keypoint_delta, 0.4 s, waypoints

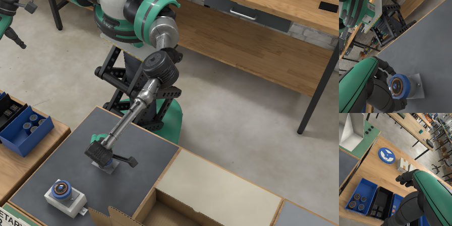R -508 800 863, 0 100 0, -63 0 -78, 96, tips 15 -12 123, 21 106 124, 4 106 125, -13 107 122, -28 104 102. L -224 1089 672, -27 96 4, -16 0 -99, 34, tips 16 -14 124, 15 -81 125, 6 -45 63, -10 -42 56, -22 -42 51. Base. Camera 2017, 0 78 62, 100 0 0

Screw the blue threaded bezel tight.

R500500500 L498499507510500484496501494t500502500i500499500m500500501r500501500l500500500 B500500500
